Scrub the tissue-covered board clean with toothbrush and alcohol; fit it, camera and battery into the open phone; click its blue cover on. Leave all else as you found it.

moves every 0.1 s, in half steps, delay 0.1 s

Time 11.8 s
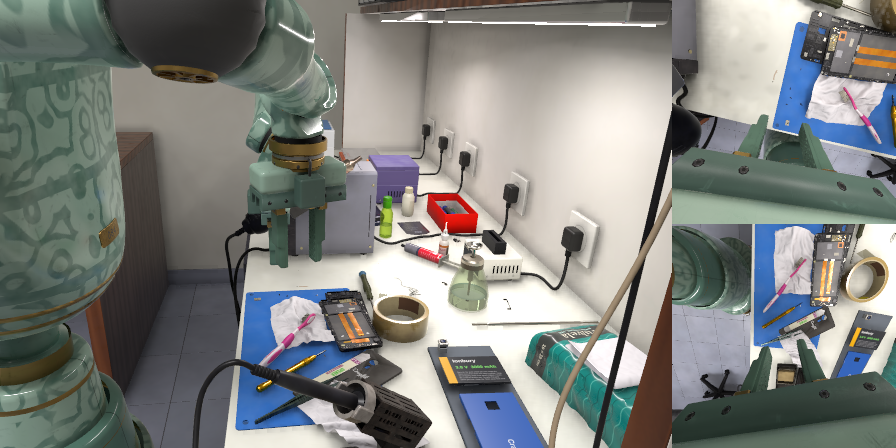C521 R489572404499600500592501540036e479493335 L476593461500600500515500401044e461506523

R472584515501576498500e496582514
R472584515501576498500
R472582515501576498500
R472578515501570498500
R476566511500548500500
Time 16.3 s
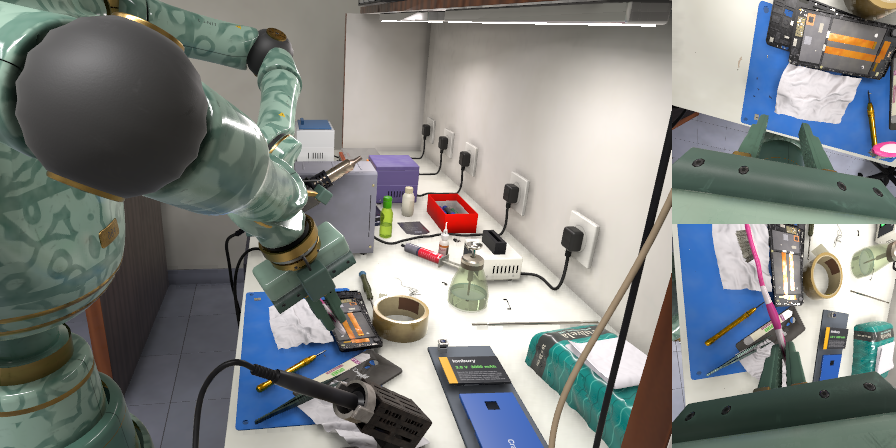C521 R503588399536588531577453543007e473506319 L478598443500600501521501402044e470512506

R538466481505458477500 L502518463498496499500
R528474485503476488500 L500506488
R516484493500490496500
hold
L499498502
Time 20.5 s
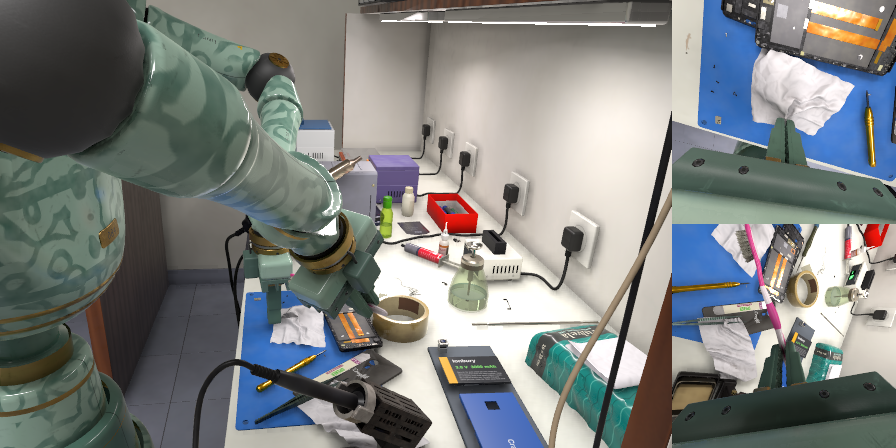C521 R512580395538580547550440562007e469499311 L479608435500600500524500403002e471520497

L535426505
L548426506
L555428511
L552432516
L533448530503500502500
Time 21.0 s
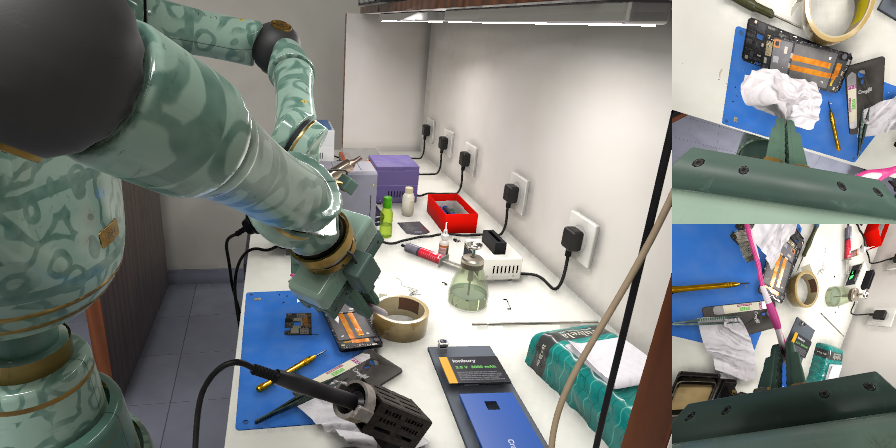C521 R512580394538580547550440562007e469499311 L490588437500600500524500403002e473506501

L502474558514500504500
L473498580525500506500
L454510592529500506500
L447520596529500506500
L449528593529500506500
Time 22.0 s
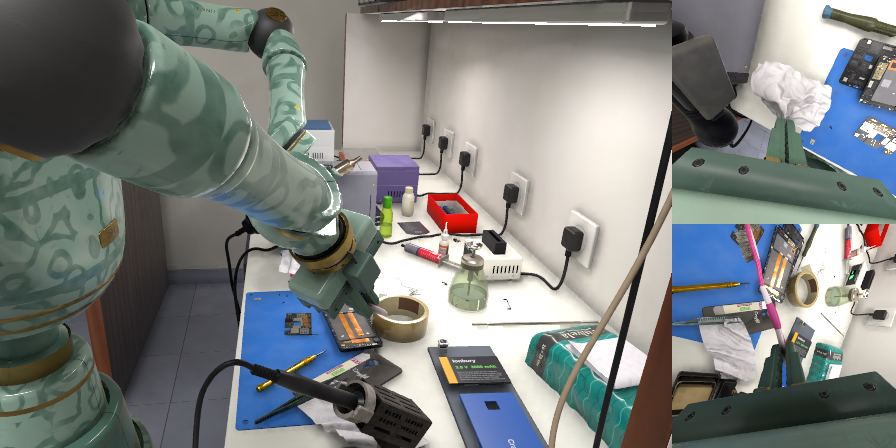C521 R512580394538580547550440562007e469499311 L478593471492594533523534409002e469503511

L491536511
L496508502503500499500
hold
L498498499500500500500
L500500500500500500532
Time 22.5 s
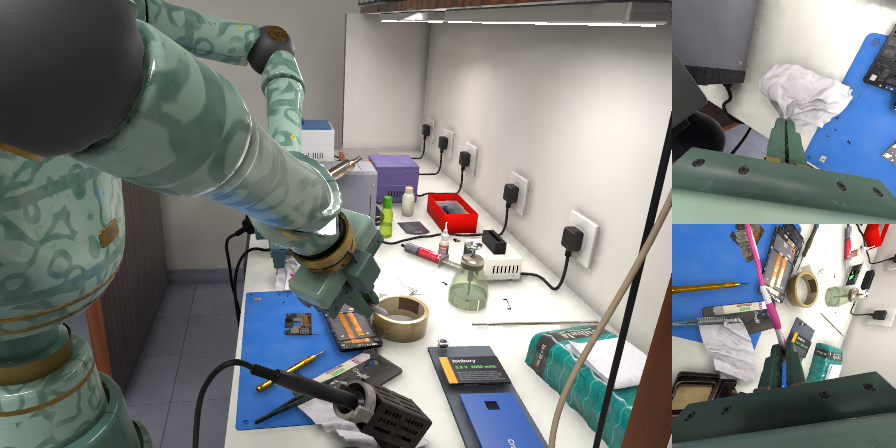C521 R512580395538580547550440562007e469499311 L475604475490591540522541411002e469509508

hold
hold
hold
hold
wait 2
L498486499
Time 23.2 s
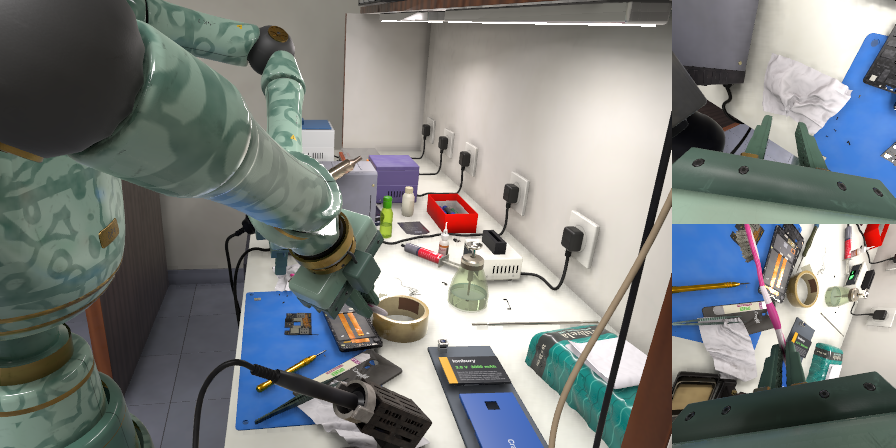C521 R512580395538580547550440562007e469499311 L475604475490591540522541411034e469509508

L498464499
L500458496
L505464489
L511470471482508498500
L518470452458518495500
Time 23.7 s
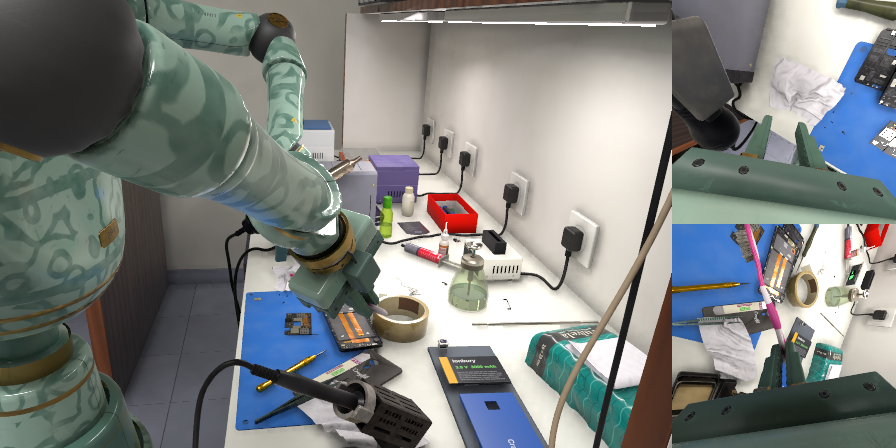C521 R512580395538580547550440562007e469499311 L476595473491592538521539411034e470504508

R496500510 L522470443440526493500
R494502525 L520470437433528491500
R495504535 L522470434431530490500
R497504536 L522470431428532490500
R495502535 L521470428428532490500
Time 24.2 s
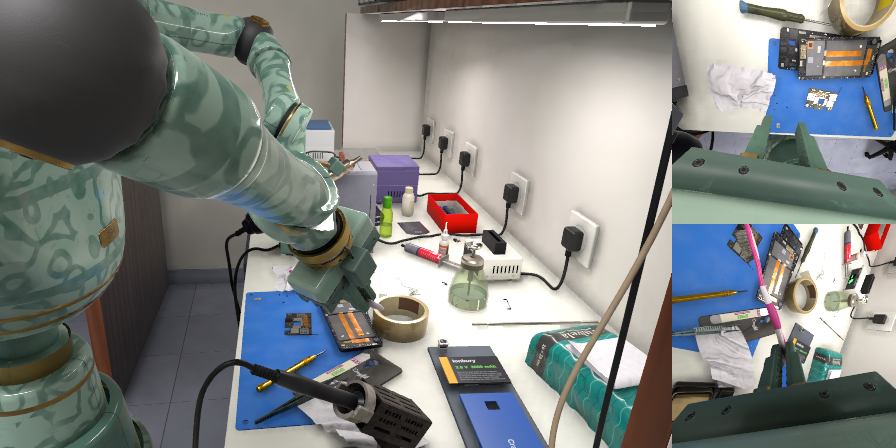C521 R511581400538580547550440562007e470500313 L482587456502599483497483401034e458506526

R493504533e514506527 L520468430428530490500
R495502535e514506527 L518466429428530490500
R494504536e514508527 L519466432428530490500
R496502526 L517468442437524491500
R498500511 L514472455448518493500
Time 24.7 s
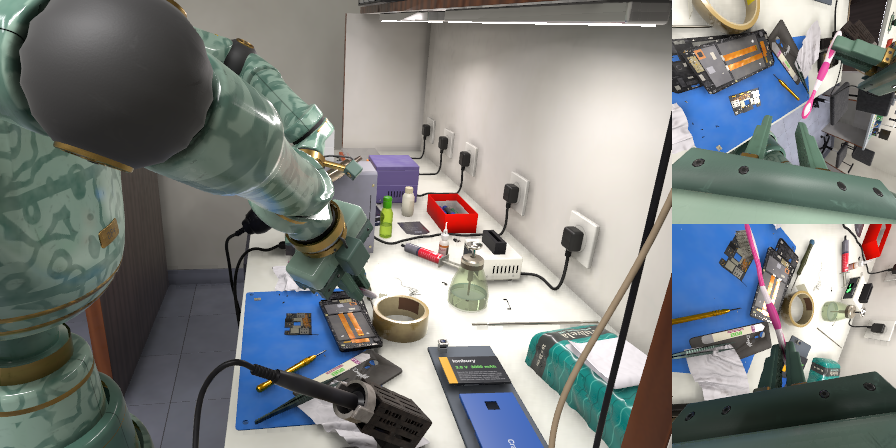C521 R510582409538580547550440562007e474503321 L488578438496569427469430436034e449516532

L507482469465512495500
hold
hold
hold
hold
hold
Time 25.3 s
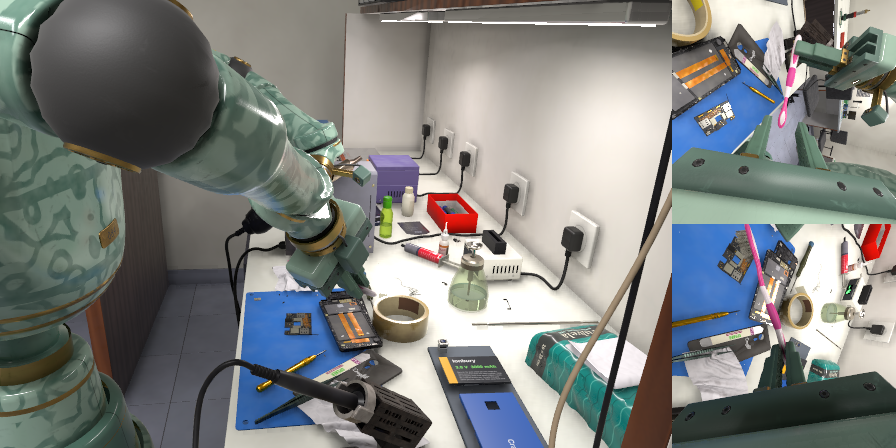C521 R510582410538580547550440562007e475503322 L490575433493553416462420453034e447525529

L498500499
L496500500
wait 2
L499500497
L501506487501500498500
L503514476503498495500
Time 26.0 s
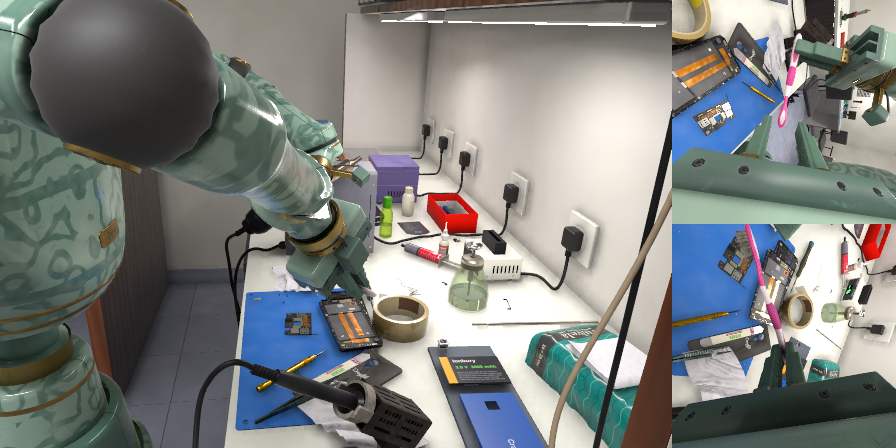C521 R510582410538580547550440562007e475503322 L489575432493553416462420453034e447525529

L503516473503496495500
L500512477502498497500
L499510483
L500508488501498498500
L500504493
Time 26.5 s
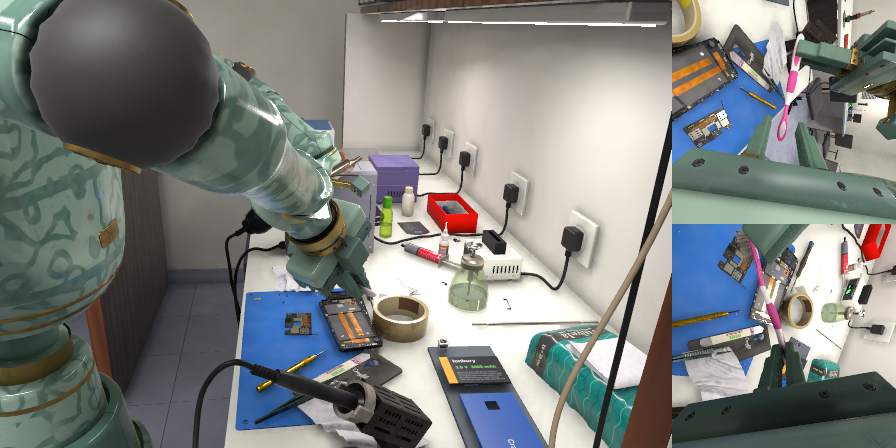C521 R510582410538580547550440562007e475503322 L490579426496555417461422451034e449527526

L499500497
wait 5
L499498502
hold
L500498500
hold
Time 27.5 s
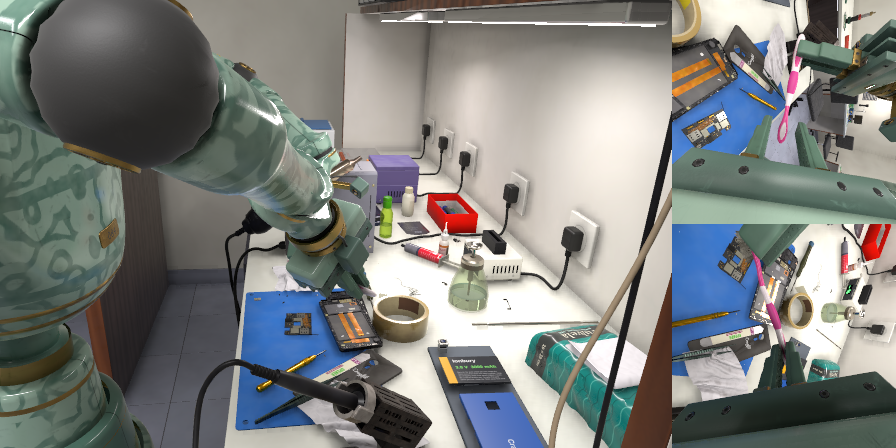C521 R510582410538580547550440562007e475503322 L490579426497555417461423450034e450528525

L500498500500500500466
hold
hold
L498500499
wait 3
R500498500500500500523
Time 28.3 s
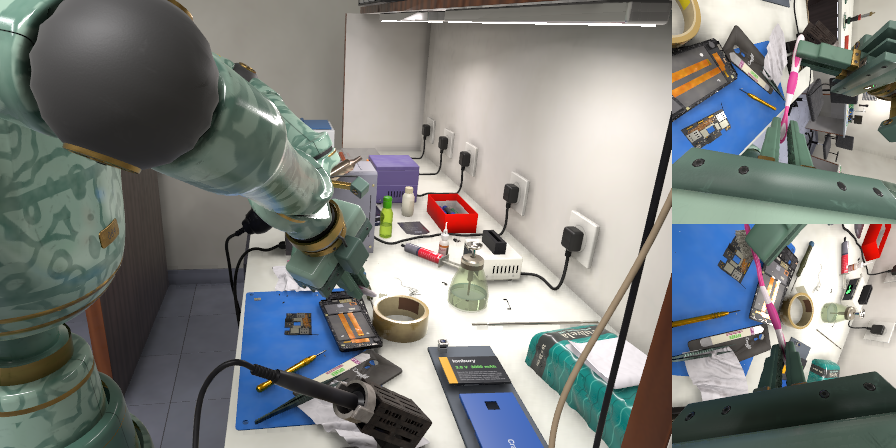C521 R510582410538580547550440562007e475503322 L490579426497555417461423450011e450528525

hold
hold
hold
R498498499
R491484492
R485470483
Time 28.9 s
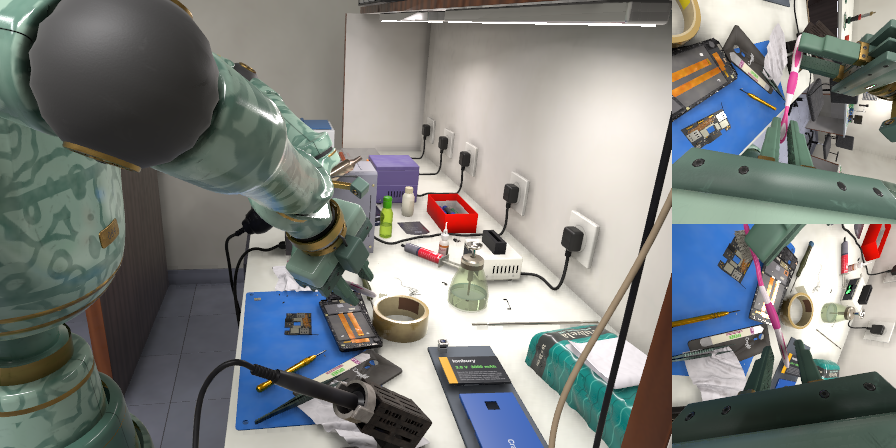C521 R509582410538580547550440562030e475503322 L490579426496555417461423450011e450528525

R481462478
R481468481 L503498502
R482490496501502503500 L527498510504498498500
R480514513504506509500 L555496518509494496500
R474532526507516523500 L584494529522486490500
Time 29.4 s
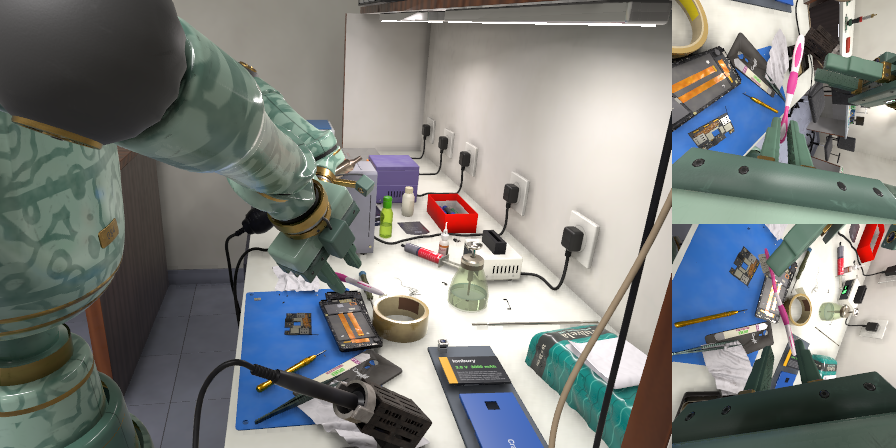C521 R505575406537580547552440561030e472499316 L494579427498557418460424448011e450527525

R468542532509524534500 L606494538535480486500e545440481
R464546534512526538500 L616492544541476483500
R463548536513528539500 L620492546542474482500
R463546536512528541500 L618492548542474482500
R463544536512528541500 L619490551542474482500
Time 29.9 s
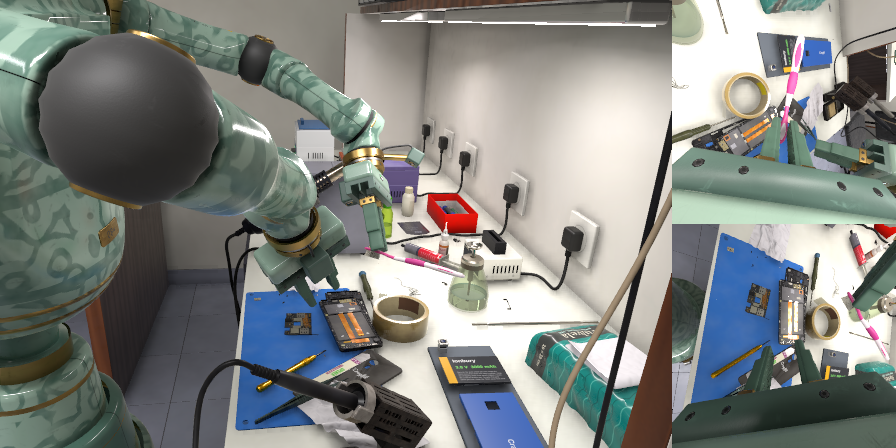C521 R497586414522585548578455543030e474509323 L520578437518577439464447423011e461514519

R463544536513528539500 L619488551542474482500
R465544537513528539500e495548523 L617486550541474483500
R465544537513528539500 L616486549541474483500e541474415
R466540535513526536500 L610488547539476482500e535484406
R470534529509518527500 L590488537527484486500
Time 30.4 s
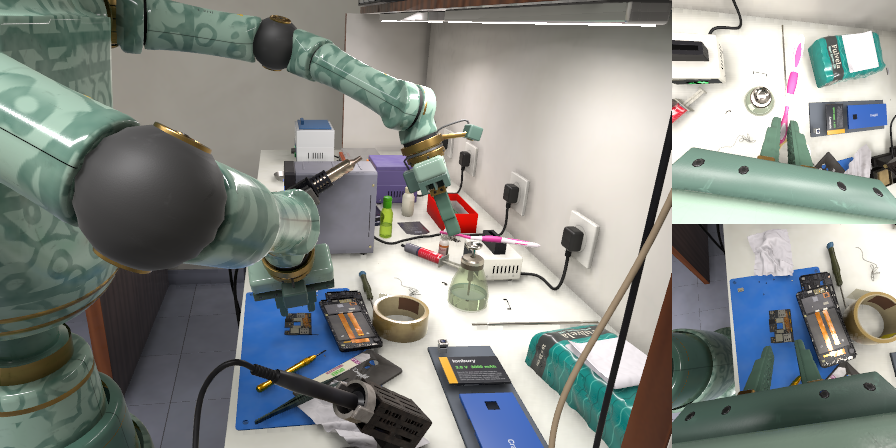C521 R486600425501584555599490513030e473522330 L556574452542589482482488402011e473505501

R479524522505510515500 L565492524517490492500
R488512511 L535498512
L510502504
R497500501500500500500
hold
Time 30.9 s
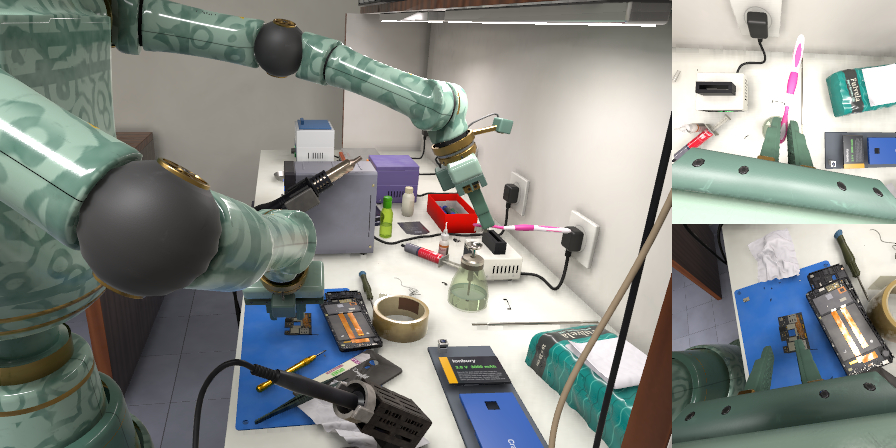C521 R482604429496582557600500506030e471529333 L568573457548588494488500401011e477507486

hold
hold
R500498500
hold
R500498500 L498500499
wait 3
R497504501500500500470 L493514503
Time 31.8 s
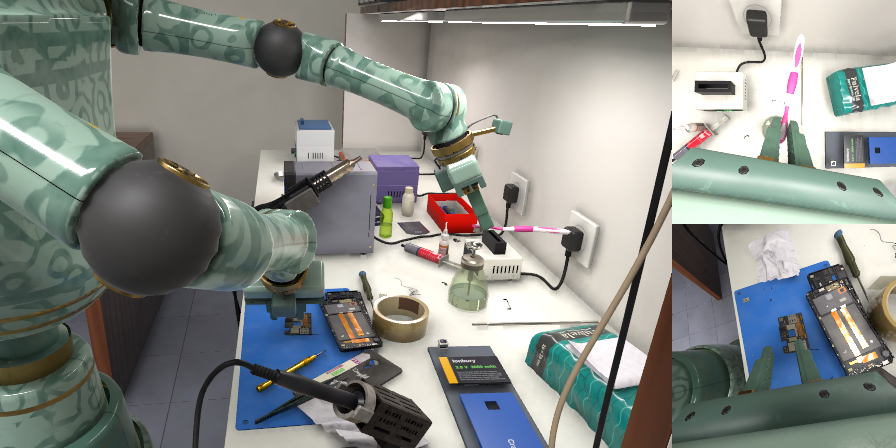C521 R482604429496582557600500506030e471529333 L568573457548588494488500401011e477507486

R495510504 L490526505
R494512506 L492528505
R494512506 L496520502
R495512504 L497518501
R495512504 L498516499
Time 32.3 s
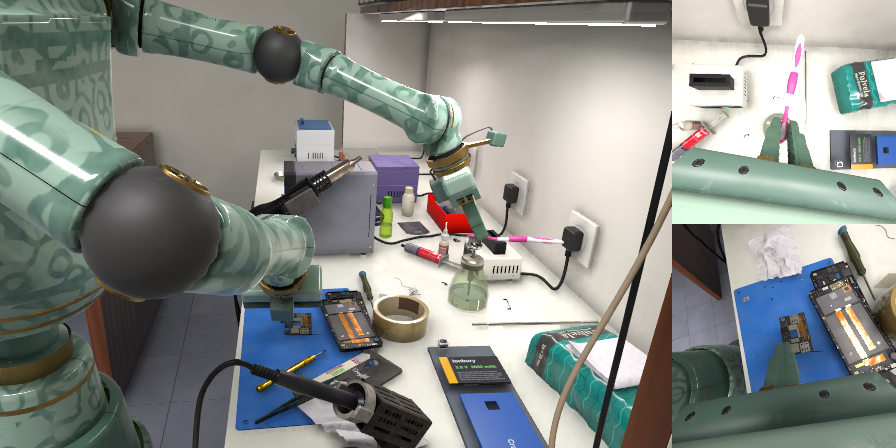C521 R481607430496582557600500507000e470530335 L566579458548588494488500401011e476510486

R495514504 L498518499
R496516502 L500524500
R499516502 L500522500
R502514501
hold
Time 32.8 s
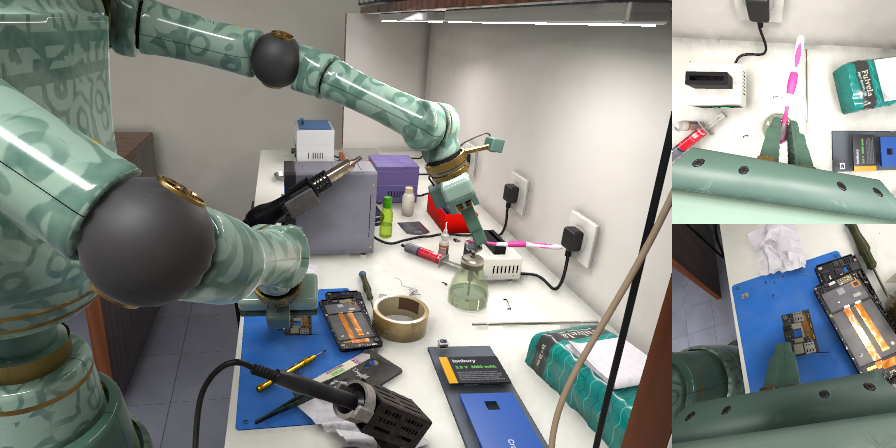C521 R480611431496582557600500506000e469533336 L566581458548587494488500401011e476512485

R503504499
hold
hold
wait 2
L500488500
L496462500
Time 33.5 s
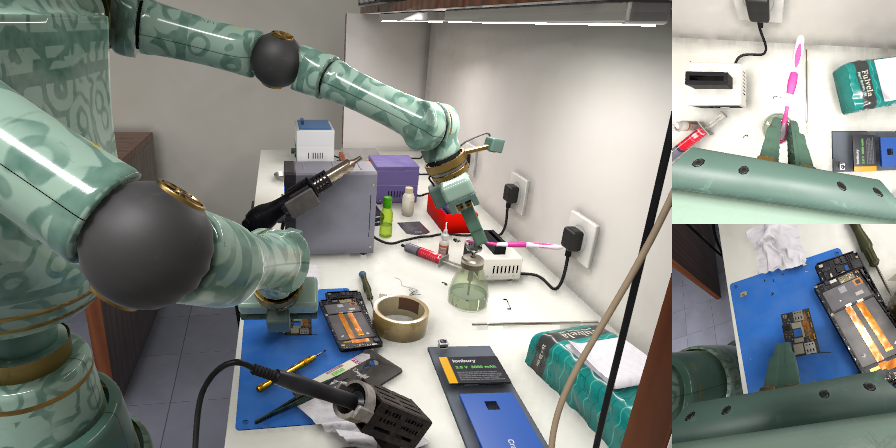C521 R480612431496582557600500506000e469534337 L566581458549587494488500401011e476512485

L475470494500508500500e500464545
L448484489500518500500
L418508484500538500500
L400522480499556502500
L389534478499566502500
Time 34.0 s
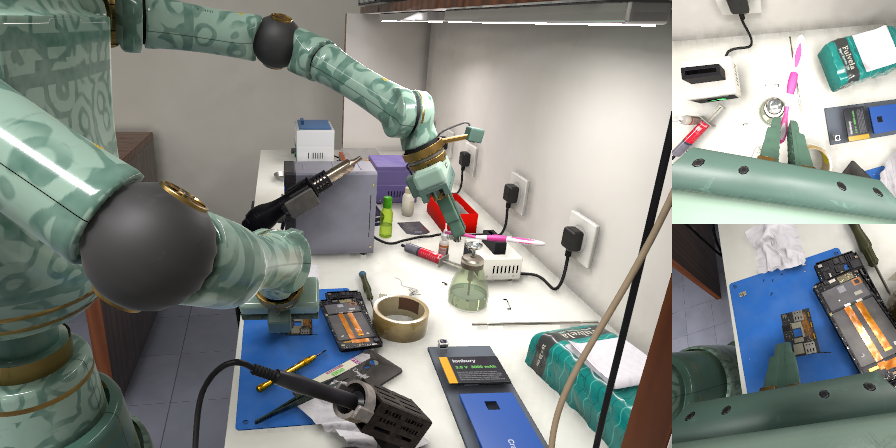C521 R480612431496582557600500506000e469534336 L556576455547587488474501404011e474505499

L387540477499570502500
L386546476497570501500e465522556
L386548478497570501500
L385552480499570502500
L386552483499570502500
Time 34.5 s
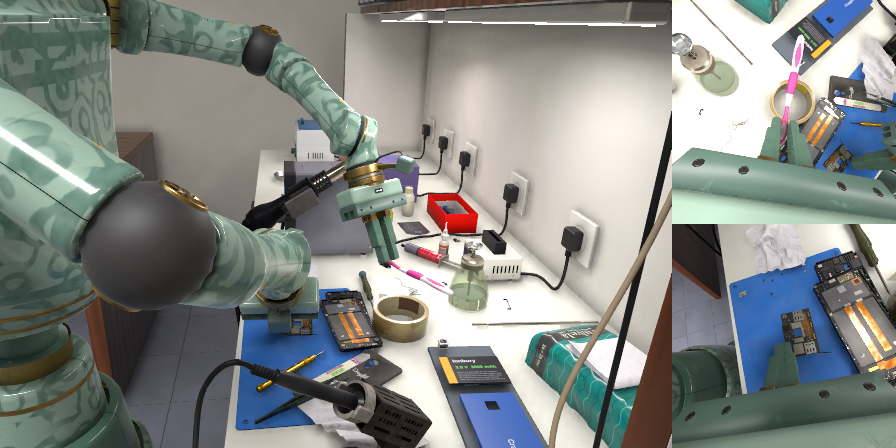C521 R481612431496582557600500506000e469533336 L523589448528587460418501443011e464510517

L387552484499570502500
L391548486499564502500
L409538488499546502500
L433526494500526500500e490512508
L463514498500512500500e495502504
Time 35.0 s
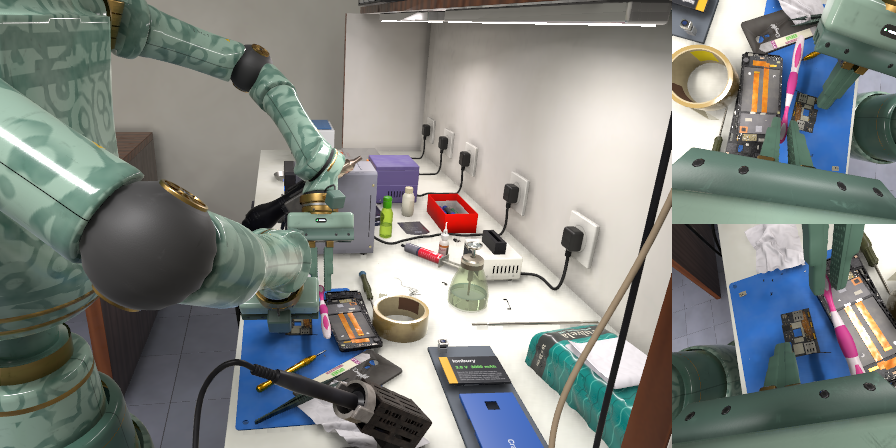C521 R481612431496582557600500506000e469533336 L496601444504587451400500492011e457518522

L487504499
L498500499
hold
L499500497
L495510490
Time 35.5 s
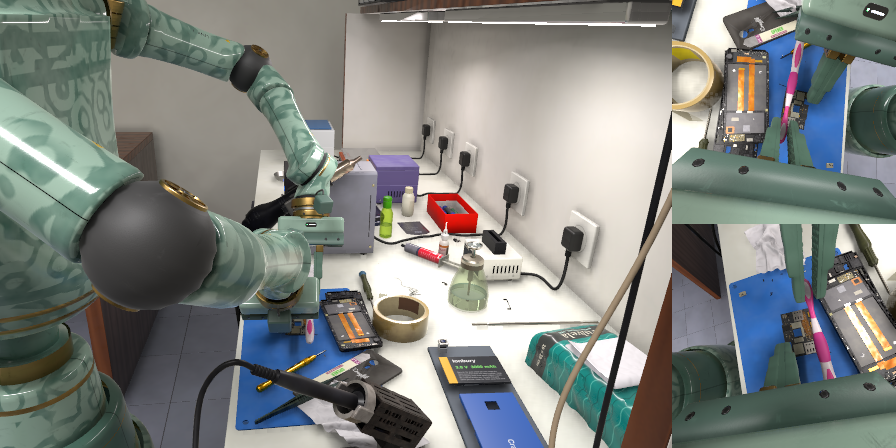C521 R481612431496582557600500506000e469533336 L493603444503587451400500495011e457519523

L492520483
L492520486
L495516492
L498514496
L501512498
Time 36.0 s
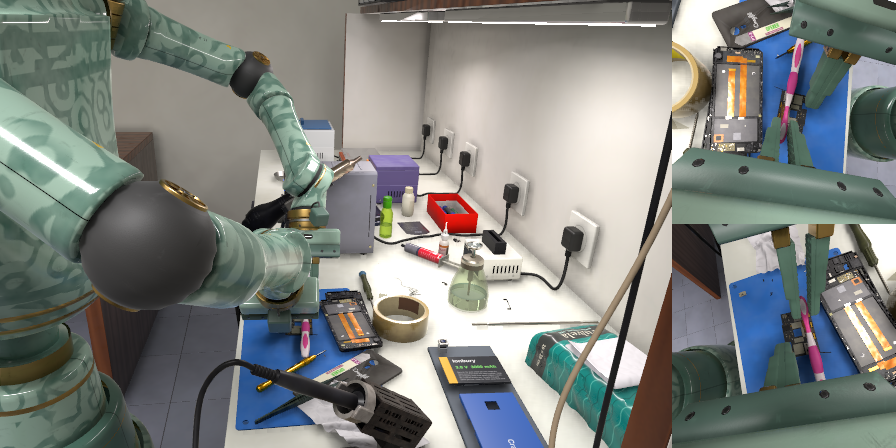C521 R481612431496582557600500506000e469533336 L491607441502587451400500495011e458522520

L500506500
hold
hold
L501504475
L506504449
